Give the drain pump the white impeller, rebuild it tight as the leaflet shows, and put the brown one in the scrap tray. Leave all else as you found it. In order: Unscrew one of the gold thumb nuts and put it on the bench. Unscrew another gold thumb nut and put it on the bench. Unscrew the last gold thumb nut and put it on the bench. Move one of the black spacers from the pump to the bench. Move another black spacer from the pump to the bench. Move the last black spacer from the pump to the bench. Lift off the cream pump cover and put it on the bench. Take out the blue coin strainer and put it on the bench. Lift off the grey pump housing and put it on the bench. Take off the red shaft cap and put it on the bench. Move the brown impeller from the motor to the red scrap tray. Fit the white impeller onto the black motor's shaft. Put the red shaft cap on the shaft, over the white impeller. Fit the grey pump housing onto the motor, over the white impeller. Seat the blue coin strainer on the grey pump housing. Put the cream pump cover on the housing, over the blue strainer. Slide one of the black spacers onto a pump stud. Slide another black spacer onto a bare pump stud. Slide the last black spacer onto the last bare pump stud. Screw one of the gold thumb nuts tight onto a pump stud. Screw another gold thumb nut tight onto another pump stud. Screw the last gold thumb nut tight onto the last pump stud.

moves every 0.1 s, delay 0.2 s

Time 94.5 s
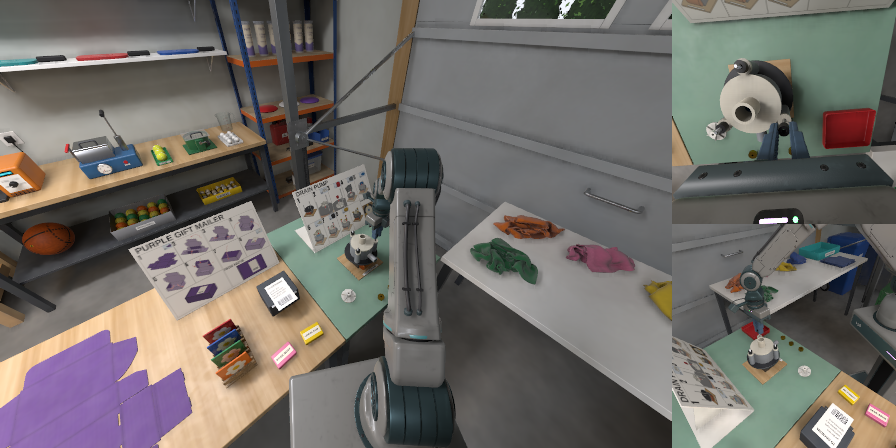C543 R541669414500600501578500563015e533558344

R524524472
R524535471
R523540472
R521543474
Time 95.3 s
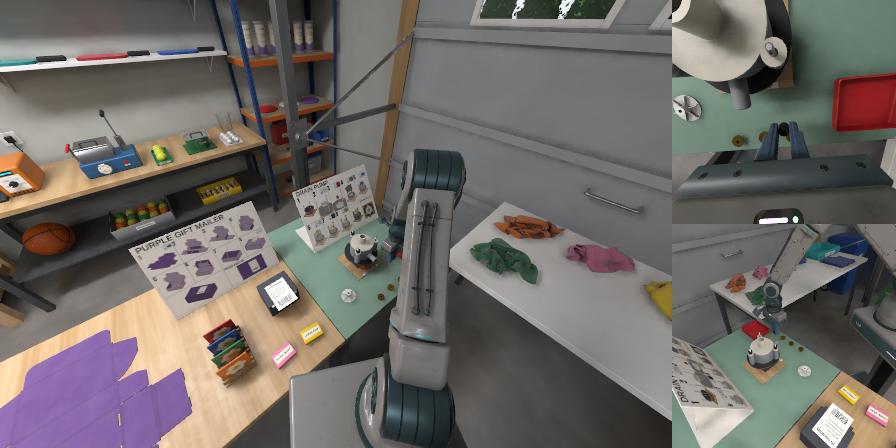C543 R556688395500600501578500563015e543559344

R504531494
R501521498
R500514499
hold
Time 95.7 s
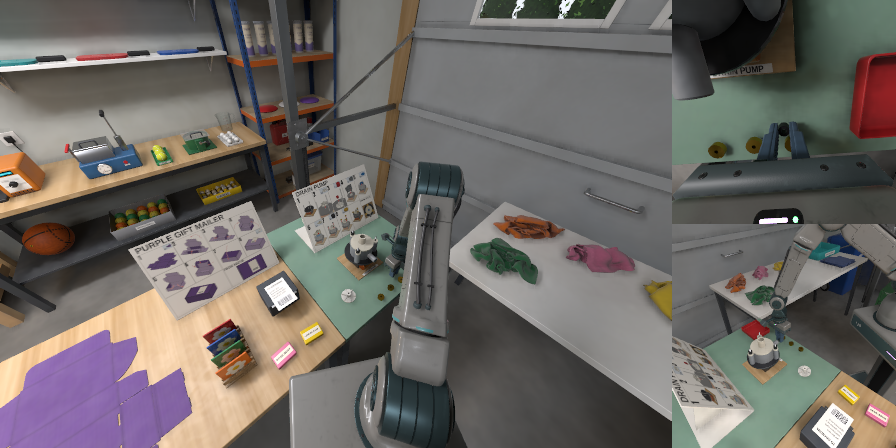C543 R560705391500600500578500563015e548569350

R500502500
hold
hold
R500500500
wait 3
R500500500500500500517
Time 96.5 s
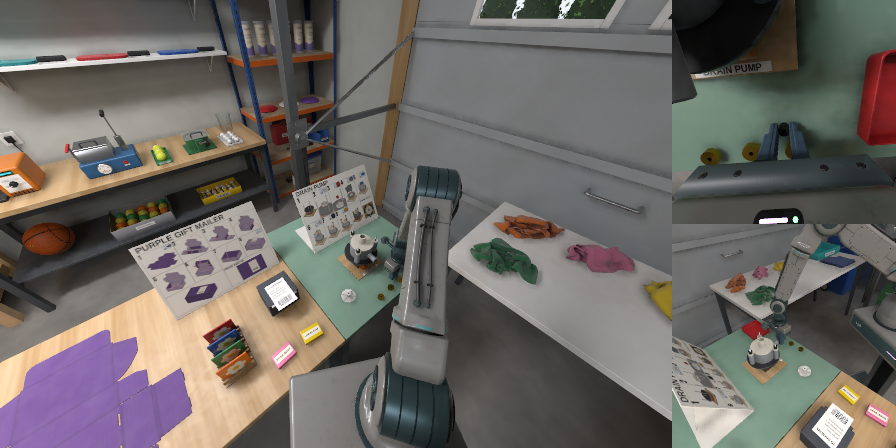C543 R560708390500600501578500563015e549571352

hold
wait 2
R500498500
R500492500
R500481501
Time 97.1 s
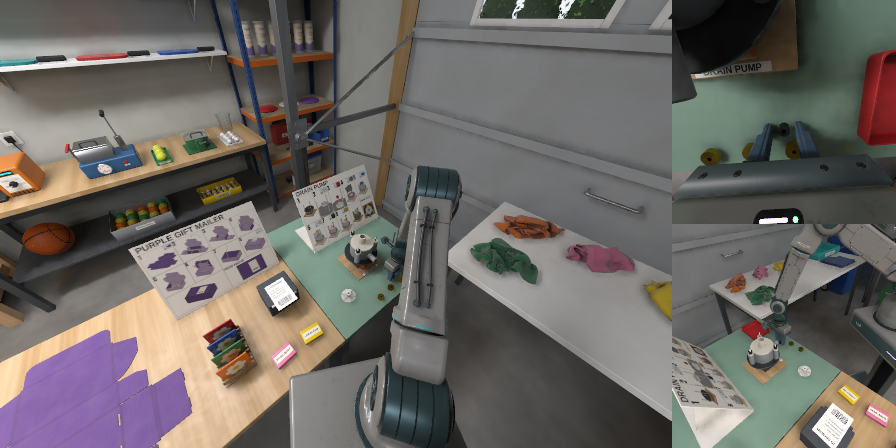C543 R560708390500600501578500563032e549571352

R498465502
R493453505
R486447510
R480447515
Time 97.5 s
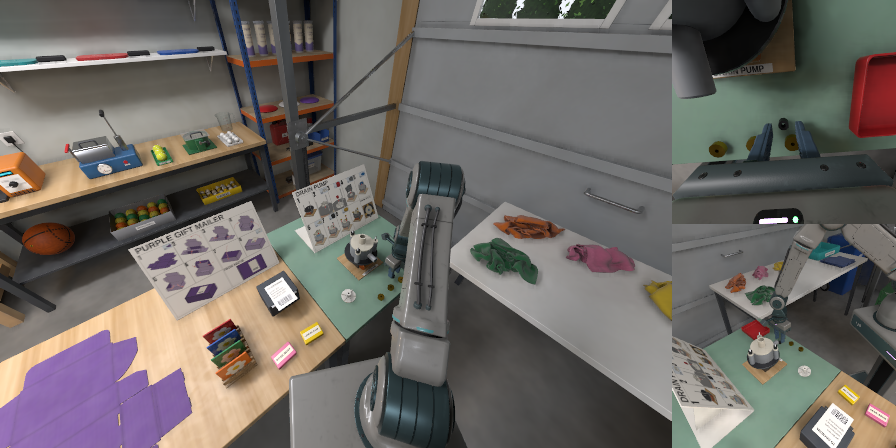C543 R560701391500600501578500563032e548566348

R474450521
R469455524
R464460527
R461466529
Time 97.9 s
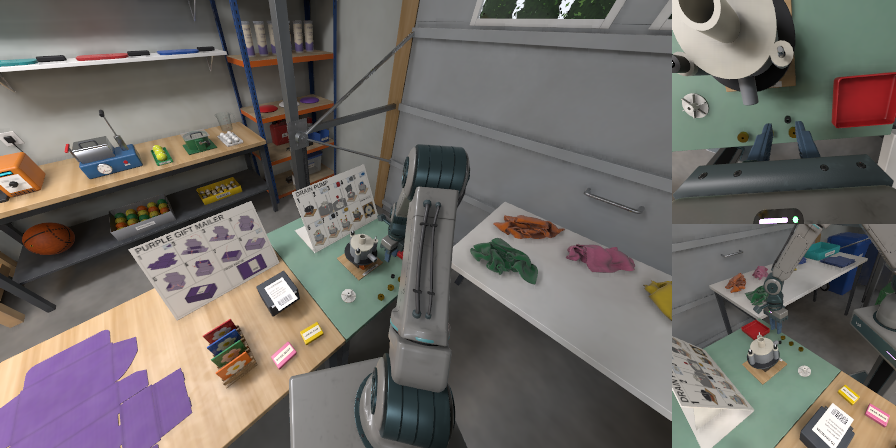C543 R553679396500600501578500563032e541554340

R458471531
R456477533
R454484534
R457494533
